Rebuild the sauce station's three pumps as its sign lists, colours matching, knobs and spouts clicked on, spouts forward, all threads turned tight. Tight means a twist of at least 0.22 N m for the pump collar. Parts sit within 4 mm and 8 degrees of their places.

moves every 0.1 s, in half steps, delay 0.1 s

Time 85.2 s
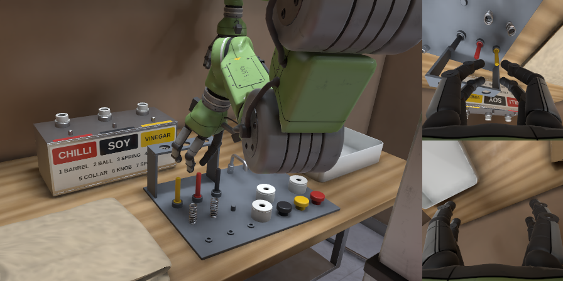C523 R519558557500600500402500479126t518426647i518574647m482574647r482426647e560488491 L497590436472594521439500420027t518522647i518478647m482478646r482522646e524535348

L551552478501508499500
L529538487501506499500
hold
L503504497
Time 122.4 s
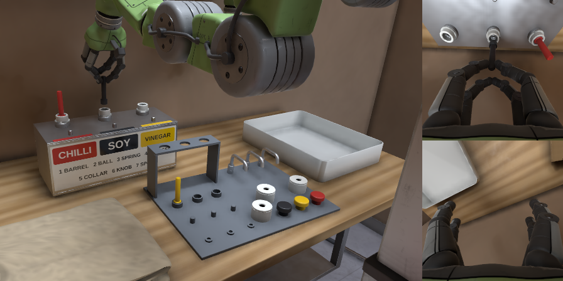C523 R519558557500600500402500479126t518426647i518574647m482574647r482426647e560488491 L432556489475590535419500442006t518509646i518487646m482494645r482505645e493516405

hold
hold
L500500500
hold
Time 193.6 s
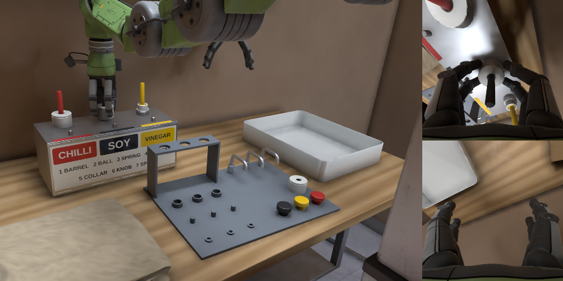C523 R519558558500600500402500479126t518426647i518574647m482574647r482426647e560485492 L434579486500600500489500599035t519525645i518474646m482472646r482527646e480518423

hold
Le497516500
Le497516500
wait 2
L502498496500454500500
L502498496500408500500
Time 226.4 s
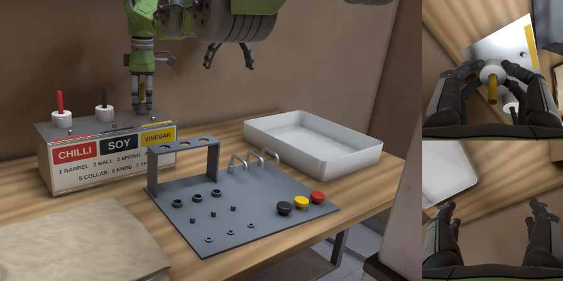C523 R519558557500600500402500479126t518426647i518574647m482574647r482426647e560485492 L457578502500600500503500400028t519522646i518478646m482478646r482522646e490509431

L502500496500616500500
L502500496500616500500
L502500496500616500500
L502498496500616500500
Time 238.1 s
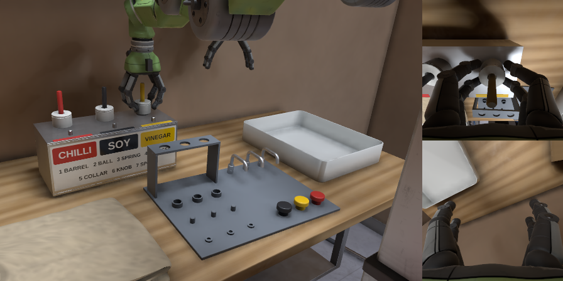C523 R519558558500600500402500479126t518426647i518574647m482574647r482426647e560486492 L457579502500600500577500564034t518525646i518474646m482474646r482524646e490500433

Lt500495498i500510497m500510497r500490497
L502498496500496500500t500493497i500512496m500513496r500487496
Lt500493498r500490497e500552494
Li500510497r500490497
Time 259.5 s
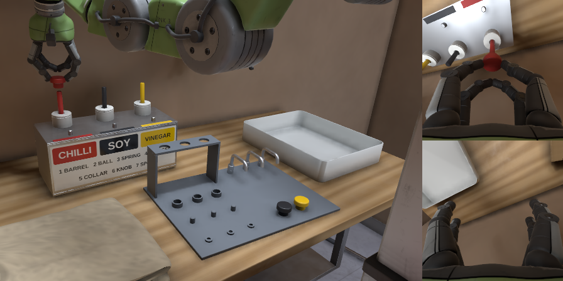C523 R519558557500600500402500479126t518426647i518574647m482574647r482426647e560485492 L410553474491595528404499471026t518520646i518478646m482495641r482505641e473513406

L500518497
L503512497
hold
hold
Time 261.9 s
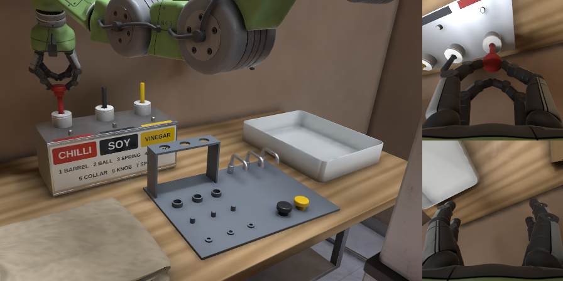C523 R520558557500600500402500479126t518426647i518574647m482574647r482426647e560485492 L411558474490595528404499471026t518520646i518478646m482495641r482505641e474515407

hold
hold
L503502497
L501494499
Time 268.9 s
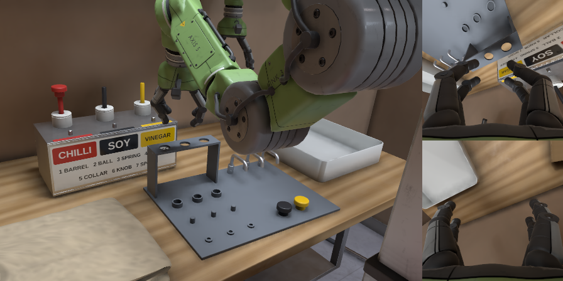C523 R519558557500600500402500479126t518426647i518574647m482574647r482426647e560485492 L490570455502593537400499507048t518532646i518468647m482468647r482532646e520537368

L601540471504518499500
L599540472503516497500
L598540474503514497500
L598542474503514497500
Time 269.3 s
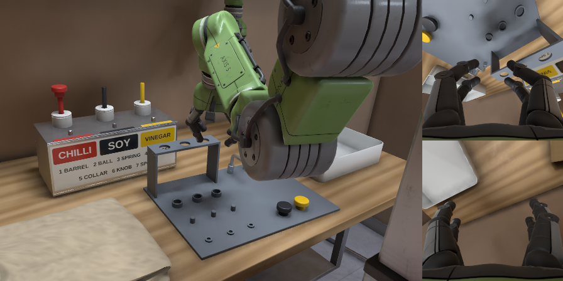C523 R519558557500600500402500479126t518426647i518574647m482574647r482426647e560485492 L510579449506592539402499518048t518532646i518468647m482468647r482532646e525540354

L598544474503514497500
L596544475503514497500
L595546476503514497500
L593550475503514497500
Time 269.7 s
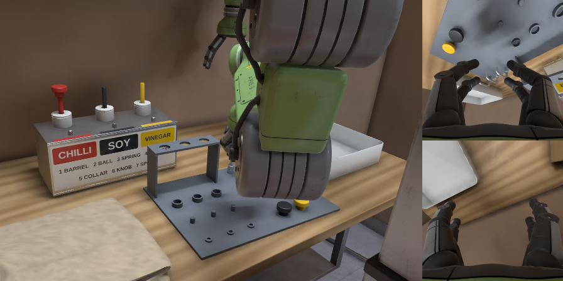C523 R519558557500600500402500479126t518426647i518574647m482574647r482426647e560485492 L531588444511591540404499528048t518532646i518468647m482468647r482532646e522541343

L590554475503514497500
L585556477503512497500
L565554482501510499500
L542546489501508499500
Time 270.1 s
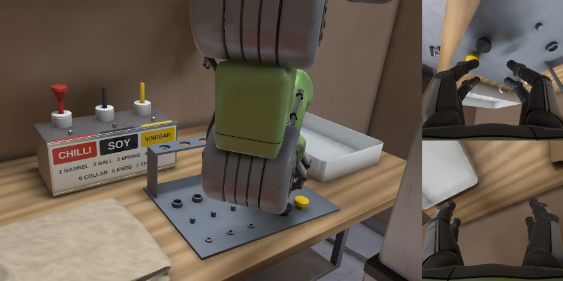C523 R519558557500600500402500479126t518426647i518574647m482574647r482426647e560485492 L549599440515590540407499536048t518532646i518468647m482468647r482532646e514542341

L520526493
L507508496
hold
hold
hold
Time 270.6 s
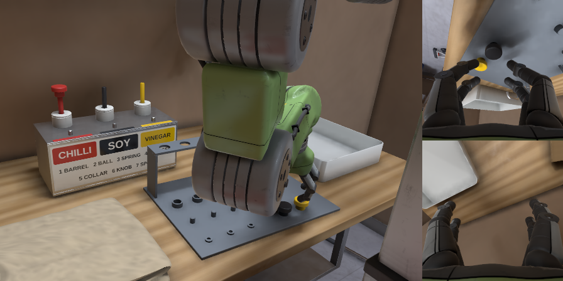C523 R519558557500600500402500479126t518426647i518574647m482574647r482426647e560485492 L552604439517590540408500539048t518532646i518468647m482468647r482532646e512544342

hold
L500500500
L499500501
hold
hold
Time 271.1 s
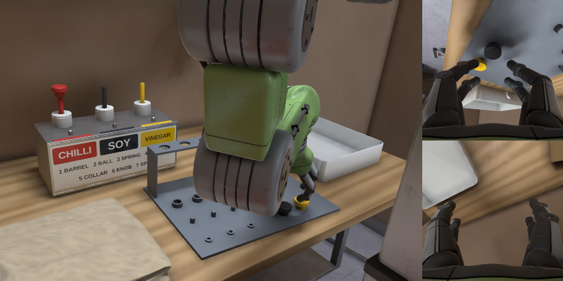C523 R519558557500600500402500479126t518426647i518574647m482574647r482426647e560485492 L552604439517590540408500539048t518532646i518468647m482468647r482532646e512544342

hold
L501514499
L501530499t500498500i500503500m500503500r500497500
L500538497t500492500i500508500m500508500r500492500
L501534499t500489500i500512500m500512500r500488500
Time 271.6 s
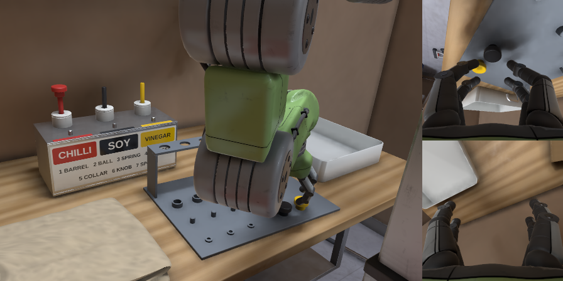C523 R519558557500600500402500479126t518426647i518574647m482574647r482426647e560485492 L552607439517590540408500538048t518532646i518468647m482469647r482531646e513545343

L501520499t500489500i500512500m500512500r500488500
Lt500498499i500504499m500504499r500497499
Lt500493497i500512496m500510496r500490496
Lt500486495i500521492m500517493r500483493
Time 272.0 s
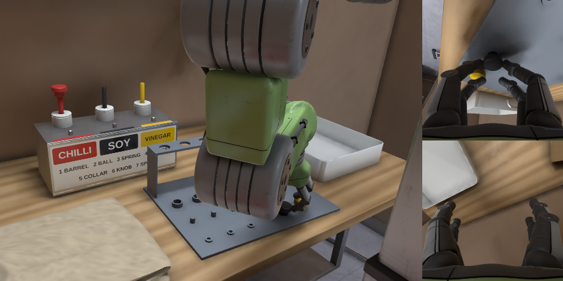C523 R519558557500600500402500479126t518426647i518574647m482574647r482426647e560485492 L552612439517590540408500539031t518523647i518477647m482480647r482520647e513546343

Lt500483494i500524490m500520491r500480491
Lt500482494i500525490m500515494r500485494
Lt500482494i500526490
hold
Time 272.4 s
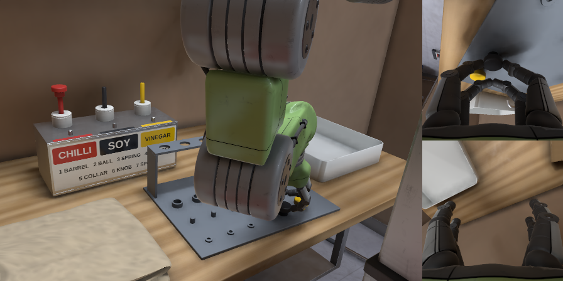C523 R519558557500600500402500479126t518426647i518574647m482574647r482426647e560485492 L552612439517590540408500539028t518522646i518478646m482494641r482506641e513546343

Lr500492497
hold
L500496497t500478491i500531486m500513493r500487493
L500476497500498500500t500466482i500546472m500528481r500472481
L496454501t500461477i500552464m500533474r500467474
L481442509500494500500m500534475r500467475
L461438516500490500500t500462479m500533476r500468476
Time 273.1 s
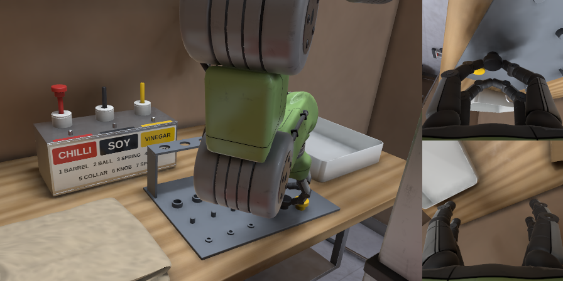C523 R519558557500600500402500479126t518426647i518574647m482574647r482426647e560485492 L551607439516590540407500538027t518521646i518478646m482495640r482505640e513544342

L439436525500484500500t500463479
L423436532500480500500
L413438535500478500500
L412442537501478501500t500463480i500551466m500532477r500468477
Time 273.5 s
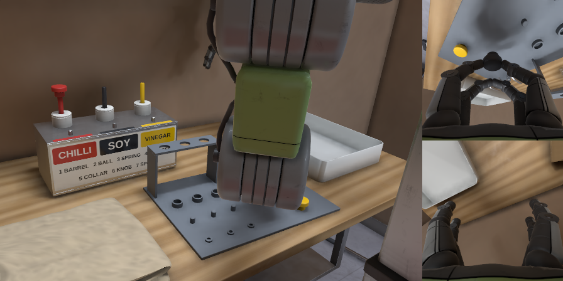C523 R519558557500600500402500479126t518426647i518574647m482574647r482426647e560485492 L540594444513590542404501528026t518521645i518478646m482495641r482505640e517542342

L410444538500476503500
L409446539500476503500
L406446539500476503500
L407448538500474500500t500465481i500550468m500531478r500470478
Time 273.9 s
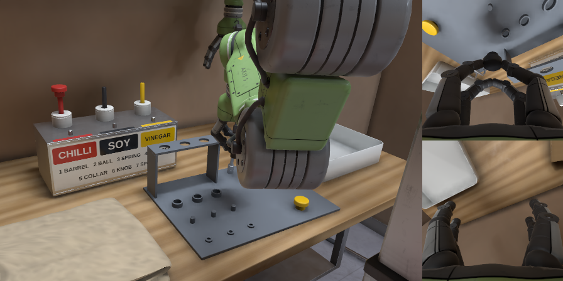C523 R519558557500600500402500479126t518426647i518574647m482574647r482426647e560485492 L521583452506590543401500512026t518520645i518478646m482495641r482505641e523541350

L407450538500474500500
L406452539501474501500i500549469m500530479r500470479
L405454538500474503500
L405454538500474503500
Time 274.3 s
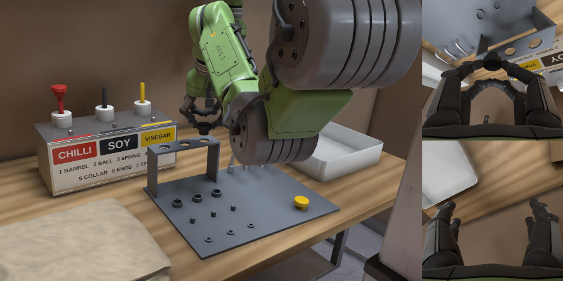C523 R519558557500600500402500479126t518426647i518574647m482574647r482426647e560485492 L498571462497590543400501492026t518520645i518478646m482495641r482505641e522540363

L405454538501474501500
L405456538501474501500
L405456538501474501500
L405458538499476501500
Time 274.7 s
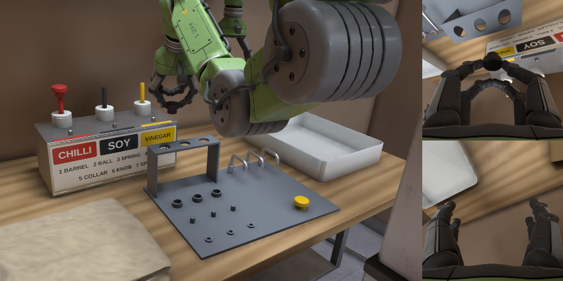C523 R519558557500600500402500479126t518426647i518574647m482574647r482426647e560485492 L478562470489590542404500474026t518520645i518478646m482495641r482505641e516536377

L403458539499476501500
L402460540501476501500
L402464540501476501500t500466482r500471479
L402468540501478501500
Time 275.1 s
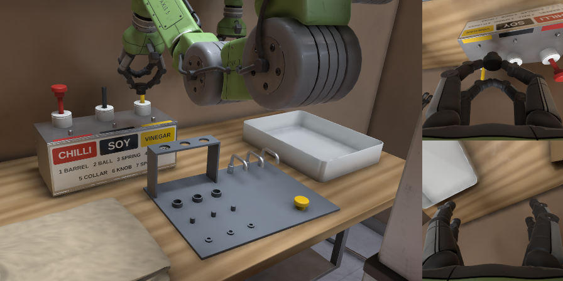C523 R519558557500600500402500479126t518426647i518574647m482574647r482426647e560485492 L457554479482590539409500458026t518520645i518478646m482495641r482505641e506529392

L404474540501480501500
L409484536501480501500
L431500528501484501500
L455514519503490503500
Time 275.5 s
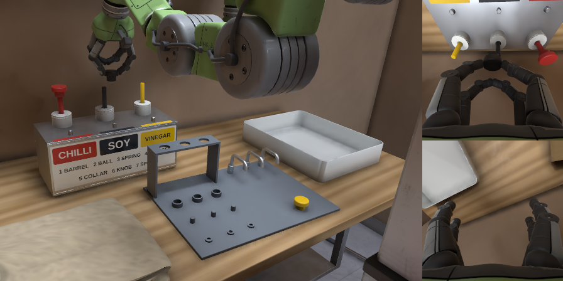C523 R519558557500600500402500479126t518426647i518574647m482574647r482426647e560485492 L436550487477591536416500445027t518521645i518478646m482495641r482505641e494521404

L481514509
L496504501500498503500
hold
hold
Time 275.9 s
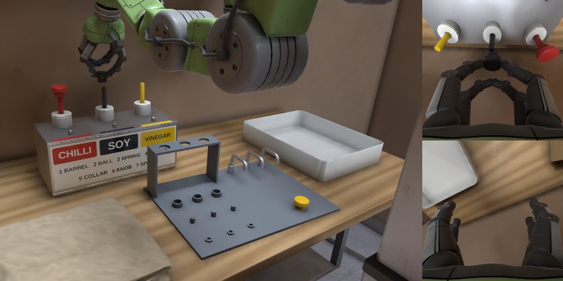C523 R519558557500600500402500479126t518426647i518574647m482574647r482426647e560485492 L432552489475590535418500442027t518521645i518478646m482495641r482505641e491520407

hold
hold
L503510497
L503518497
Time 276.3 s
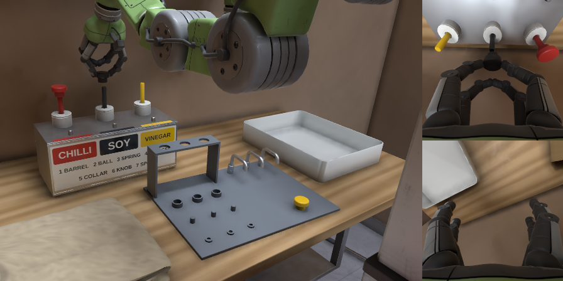C523 R519558557500600500402500479126t518426647i518574647m482574647r482426647e560485492 L432552489475590535418499442027t518521645i518478646m482495641r482505641e491520407

L503522497
L503516497
L503510497
hold
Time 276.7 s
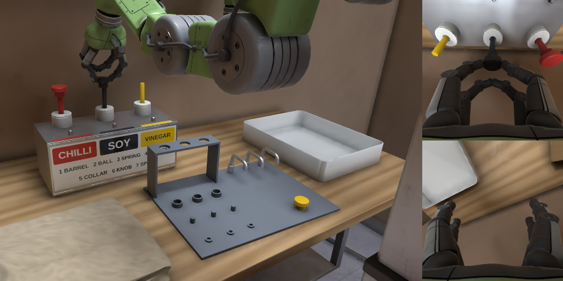C523 R519558557500600500402500479126t518426647i518574647m482574647r482426647e560485492 L432555489474590535418499442027t518521645i518478646m482495641r482505641e492521406

Li500550468r500470479
hold
L500506497
L500494497
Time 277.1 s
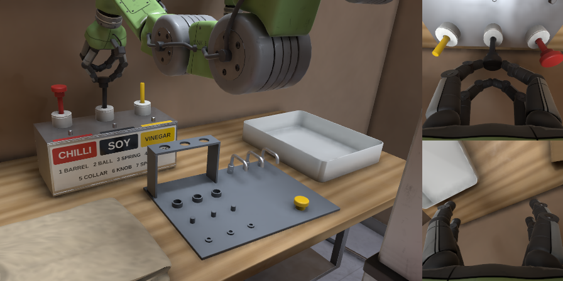C523 R519558557500600500402500479126t518426647i518574647m482574647r482426647e560485492 L433555489474590535418500442027t518521645i518478646m482495641r482505641e492521406

L502484496
L501482499
hold
hold
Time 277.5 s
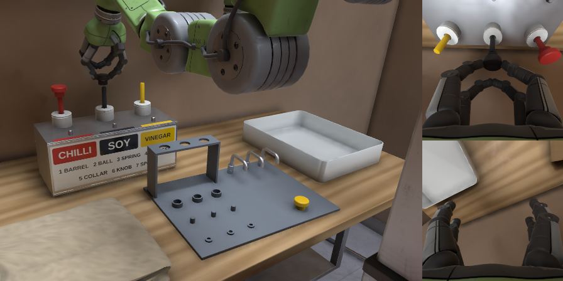C523 R519558557500600500402500479126t518426647i518574647m482574647r482426647e560485492 L432553489475590535418499442026t518521645i518478646m482495641r482505641e492521407

hold
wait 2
L502506496
L503512494
L503514494
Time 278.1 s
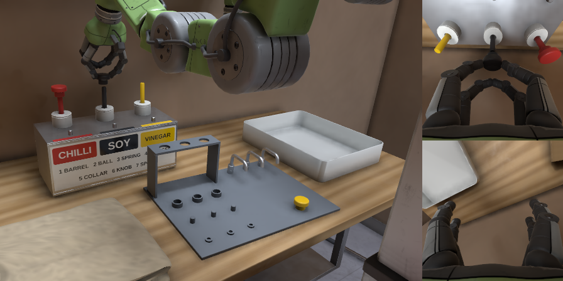C523 R519558557500600500402500479126t518426647i518574647m482574647r482426647e560485492 L433554489475590535418499442026t518521645i518478646m482495641r482505641e492521407

L502512496
L502508496
hold
hold
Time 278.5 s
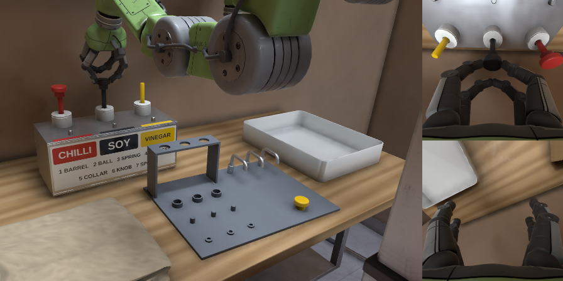C523 R519558557500600500402500479126t518426647i518574647m482574647r482426647e560485492 L433556488475590535418499442026t518521645i518478646m482495641r482505641e492522406

hold
hold
hold
L503498497
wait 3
L502512496
L502524496
L500530497
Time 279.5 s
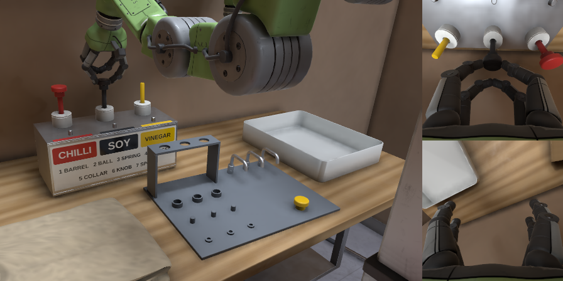C523 R519558557500600500402500479126t518426647i518574647m482574647r482426647e560485492 L433557488475590535418499442026t518521645i518478646m482495641r482505641e492522406

L502534496500500500500
L502540496
L500544497t500465481m500530478r500470478
L499544499
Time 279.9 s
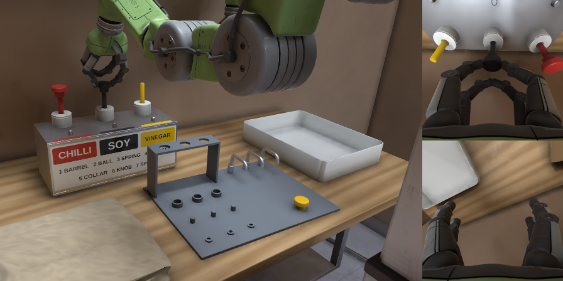C523 R520558557500600500402500479126t518426647i518574647m482574647r482426647e560485492 L433559488474589536418499442027t518520645i518478646m482495641r482505641e493524405

L499540499t501464480i500551467m500531477r500469477
L497526497i500552466m500532476r500468476
L499514496
L499510496
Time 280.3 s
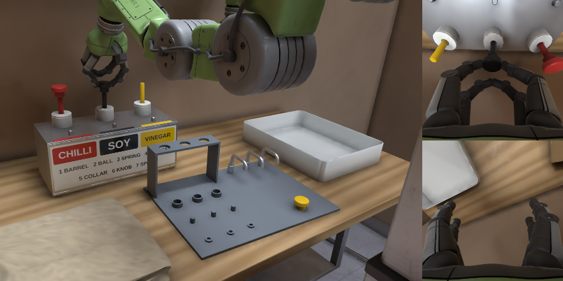C523 R520558557500600500402500479126t518426647i518574647m482574647r482426647e559485492 L433559488474589536418499442027t518520645i518478646m482495641r482505641e492523406

hold
L502512496
hold
L503510494
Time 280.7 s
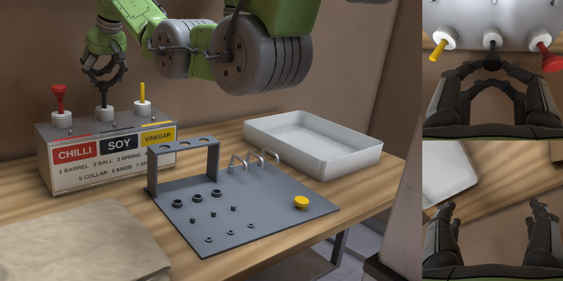C523 R519558557500600500402500479126t518426647i518574647m482574647r482426647e560485492 L433558488474590536418500442026t518520645i518478646m482495641r482505641e492523405

L502504496
L500496497
L499490499
L500488497
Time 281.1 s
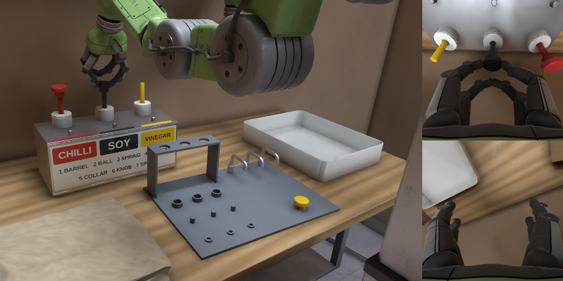C523 R519558557500600500402500479126t518426647i518574647m482574647r482426647e560485492 L433558488475590535418500442026t519520645i518478646m482495641r482505641e493523405

hold
L503490497i500551466m500531477r500469477
L503490497
Lt499465481i500550467r500470478
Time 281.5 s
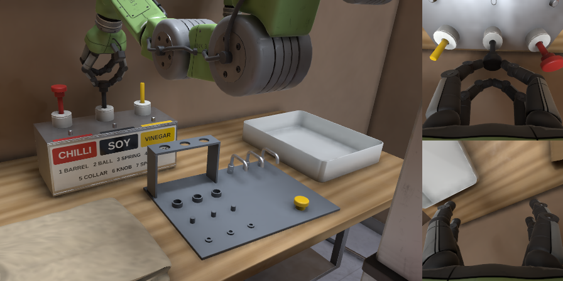C523 R519558558500600500402500479126t518426647i518574647m482574647r482426647e560485492 L433558488475590535418500442026t519520645i518478646m482495641r482505641e493523405

hold
Lt499472487i501541479m500524485r500476485
L503494497t500490497i500515496m500509496r500491496
L502498496t501500500i500499500m500500501r500500501
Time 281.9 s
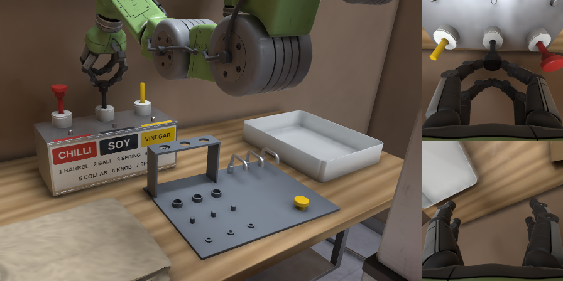C523 R519558558500600500402500479126t518426647i518574647m482574647r482426647e560485492 L433558488474590536418500442027t518521645i518478646m482495641r482505641e493523405

L503500494t501501500m500499500r500501500
Lt500501499i500499499m500499499r500501499
Lt500502499i500499499m500499499r500501499
Lt500506500i500496500m500492501r500508501
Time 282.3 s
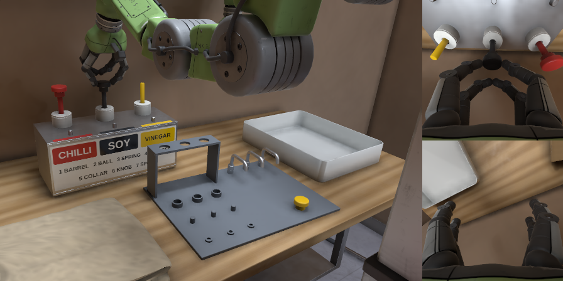C523 R519558557500600500402500479126t518426647i518574647m482574647r482426647e560485492 L433557488474590536418500442032t519523646i518475647m482493642r482507642e493523405

Lt500511501i500491500m500480504r500519504
Lt500509501i500493500m500479504r500520504
Lt499504500i500496500m500484503r500516503
Lt499500500m500491501r500509501
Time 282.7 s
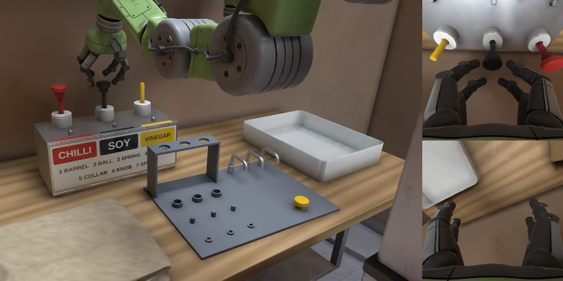C523 R519558557500600500402500479126t518426647i518574647m482574647r482426647e560485492 L433558488474590535418499442045t519531646i518470647m482481644r482518644e493523405

L503486497r500505501
L503464497500502500500m500497501
L512454495500504500500
L530464489500508500500r500501500
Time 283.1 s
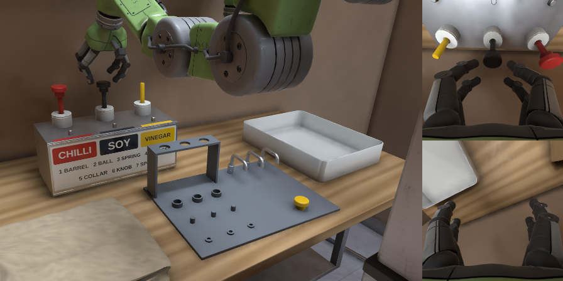C523 R519558557500600500402500479126t518426647i518574647m482574647r482426647e560485492 L433555488475590536418499443049t518532646i518468647m482469646r482531646e492522406

L556484482499512499500
L581500473497518497500e537524472
L597512467497522497500e544530463
L604520466497526497500e549532456
